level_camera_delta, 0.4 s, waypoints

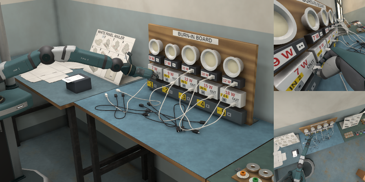R 66 689 1891, 55 54 64, 75 1 -66, 2, tips 16 35 124, 16 60 126, 6 45 63. Base. Camera 802, -2 38 93, 100 5 0

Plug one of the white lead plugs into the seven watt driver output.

R500503513500498500498t503528487i506470485m500500500 B500500500
